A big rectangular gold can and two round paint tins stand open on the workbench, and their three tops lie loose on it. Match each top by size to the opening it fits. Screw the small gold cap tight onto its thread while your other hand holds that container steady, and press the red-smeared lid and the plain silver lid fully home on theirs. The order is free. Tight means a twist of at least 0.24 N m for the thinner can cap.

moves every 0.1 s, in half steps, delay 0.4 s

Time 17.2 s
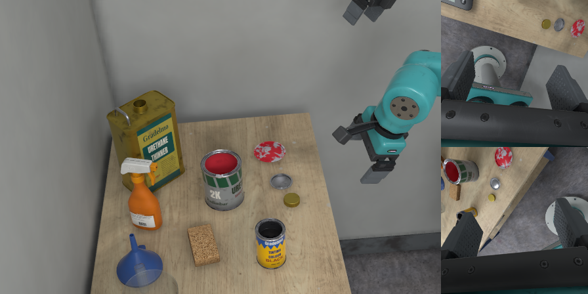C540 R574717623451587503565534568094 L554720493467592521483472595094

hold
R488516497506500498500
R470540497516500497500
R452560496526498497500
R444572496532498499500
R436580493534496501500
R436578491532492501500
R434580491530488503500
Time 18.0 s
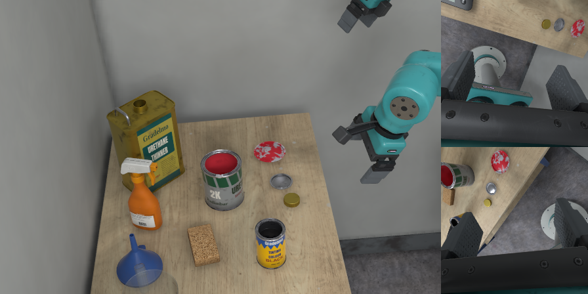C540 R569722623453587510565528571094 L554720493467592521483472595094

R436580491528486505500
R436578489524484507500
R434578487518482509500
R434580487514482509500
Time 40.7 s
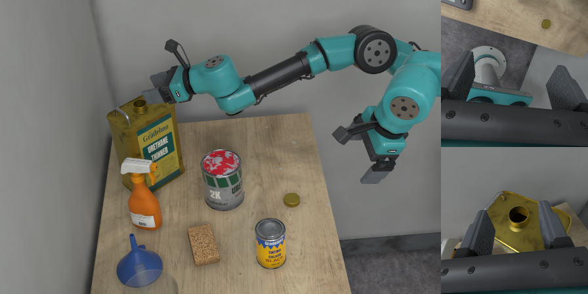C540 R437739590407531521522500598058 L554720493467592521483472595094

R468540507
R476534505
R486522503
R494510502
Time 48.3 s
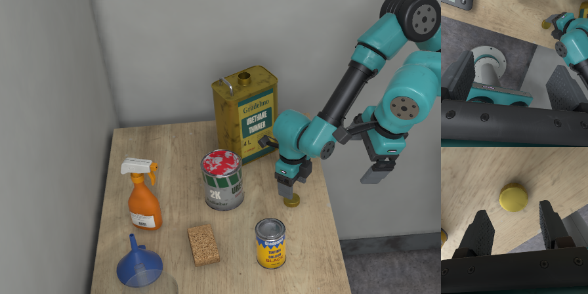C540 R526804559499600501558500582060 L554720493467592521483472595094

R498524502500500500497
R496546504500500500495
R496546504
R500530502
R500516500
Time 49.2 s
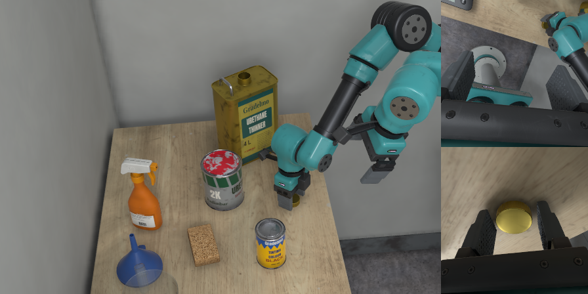C540 R525815560500600500558500581055 L554720493467592521483472595094

R500500500500500500460
R500498500500500500460
R500500500500500500490
R500500500500500500490
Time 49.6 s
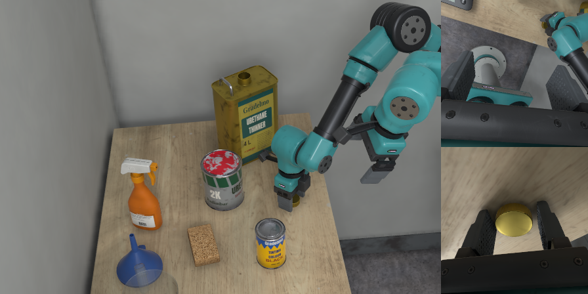C540 R525815560500600500558500581052 L554720493467592521483472595094

R500500500500500500490
hold
hold
hold
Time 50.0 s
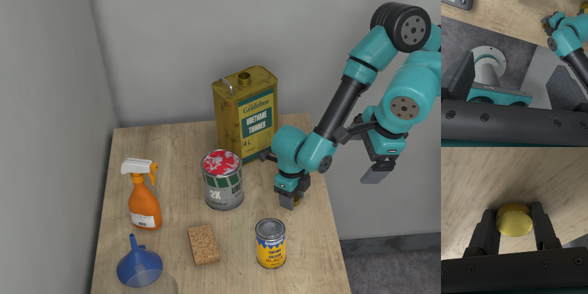C540 R525815560500600500558500581042 L554720493467592521483472595094

hold
R500468502500498500500 L481508527498508508495
R498436506500496500500 L462516554495516518487
R491416520502492500500 L453522572493520524500
R487410535504486502500 L449522578495522528490
R482410549502484502500 L447522580497524530500
R480414553502482500500 L449520576499524530492
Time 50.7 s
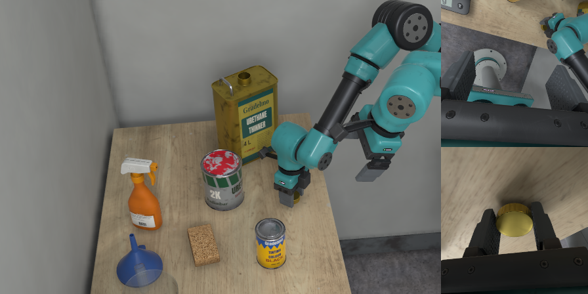C540 R525810560500600500558500582042 L551722497464591521488473596088

R478412555504482500500 L451520578499524530500
R478412551504482500500 L453520576501524530492
R478412555502480498500 L451520578503526530500
R480416553502478498500 L453518574505526528492
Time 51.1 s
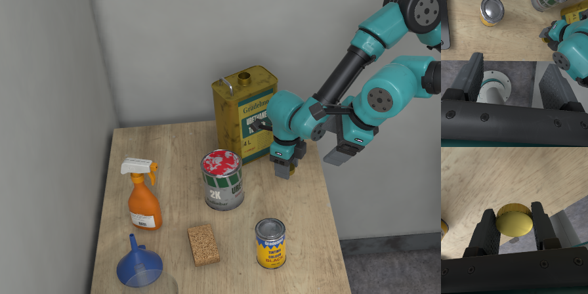C540 R521791569498600501549500587042 L539727513450583525510477597069

R478414553502480498500 L453518574507526526500
R478410555500480498500 L453518576507528526492
R478416557500480500500 L453518574509528526500
R475418561500482500500 L455518574511528526493
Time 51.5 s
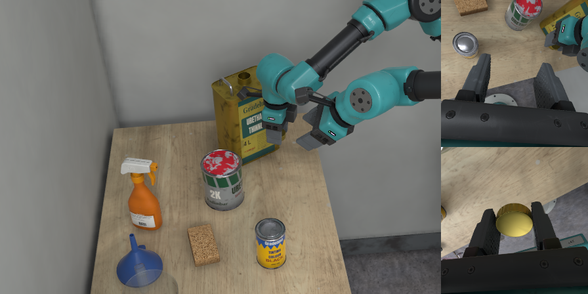C540 R517772580499600503535498594042 L529731530439571536532481593053

R473426565498486500500 L457518572513528525500
R471436573498488502500 L457518574513528523500
R467458579498490500500 L459518572513528521500
R465480583498494498500 L457516574515530523500
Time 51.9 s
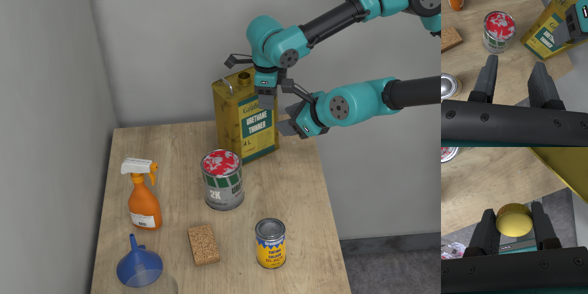C540 R512752593499600503520498598042 L519735546436556552554484583037

R475506561498498498500 L457516574517530521500
R487520533500498498500 L459518572517528521500
R494514512 L459518572517528521500
R498506502 L457518574519528521500
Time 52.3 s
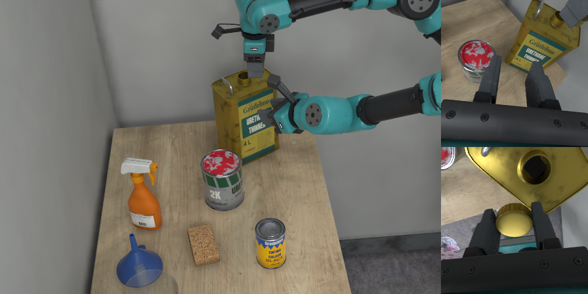C540 R504740609499600501511500599042 L509739563441540570572488568034

L457518574519526521500
L459518572517524519500
L469510561511518512500
R500500500 L480504545506508508500
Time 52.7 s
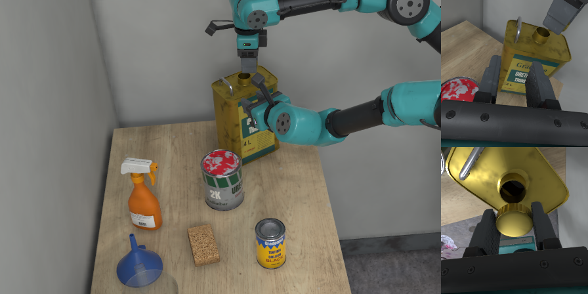C540 R502743616500600500510500599042 L500743579453522586587493549034

L491498524504502504500
hold
hold
hold
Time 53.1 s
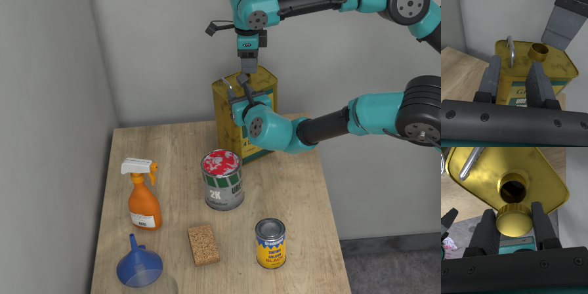C540 R502743616500600500510500599042 L492746593465508593594499535034

L493508518
L487514533500500500496
L484514539
L487508533500500500494
L491504528
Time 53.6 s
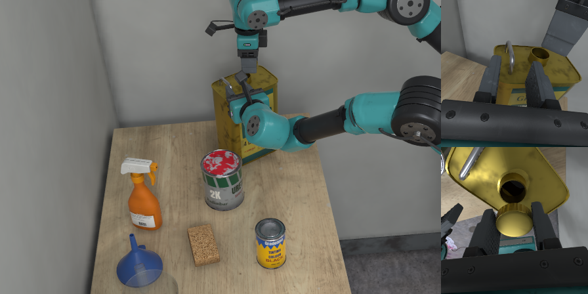C540 R502743616500600500510500599042 L492746595465507594594500535034

L493502518
L496500508
hold
hold
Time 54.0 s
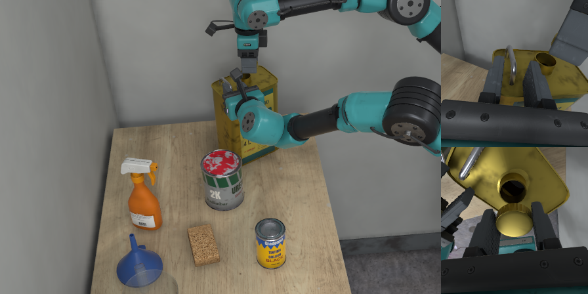C540 R502743616500600500510500599042 L489749603466507594594500534028

L500500500500500500472
hold
hold
hold
